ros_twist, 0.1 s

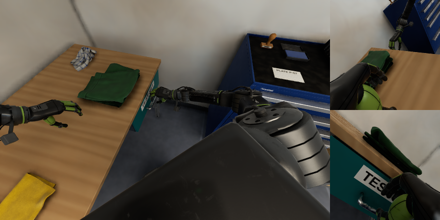R 535 -238 730, 39 33 -86, 65 56 51, 30, tips 15 26 124, 21 70 125, 4 73 125, -13 72 122, -28 73 109. L 517 175 901, 4 -20 -98, -24 95 -20, 60, tips 15 -9 124, 21 -84 125, 4 -84 125, -13 -85 122, -28 -87 109. Base. Head -31 57. Camera 83 -37 1383, 46 -28 -84, -52 -85 0

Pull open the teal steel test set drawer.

right_twist: {linear: {x: 0.029, y: 0.019, z: -0.075}, angular: {x: -0.13, y: 0.18, z: 0.07}}
right_gripper: {position: 0.027}
right_thumb: {thumb_x: -0.003, thumb_y: -0.048, thumb_z: 0.012}
right_index: {index_x: 0.000, index_y: 0.027, index_z: 0.004}
right_middle: {middle_x: 0.005, middle_y: 0.017, middle_z: 0.004}
right_ring: {ring_x: 0.000, ring_y: -0.012, ring_z: 0.000}
right_little: {little_x: -0.003, little_y: -0.011, little_z: 0.000}
left_twist: {linear: {x: 0.000, y: 0.000, z: 0.000}, angular: {x: 0.00, y: 0.00, z: 0.00}}
left_gripper: {position: 0.060}
left_thumb: {thumb_x: 0.000, thumb_y: 0.000, thumb_z: 0.000}
left_index: {index_x: 0.000, index_y: 0.000, index_z: 0.000}
left_middle: {middle_x: 0.000, middle_y: 0.000, middle_z: 0.000}
left_ring: {ring_x: 0.000, ring_y: 0.000, ring_z: 0.000}
left_little: {little_x: 0.000, little_y: 0.000, little_z: 0.000}
cmd_vel: {linear: {x: 0.000, y: 0.000}, angular: {z: 0.00}}
head: {pan: 0.00, tilt: 0.00}
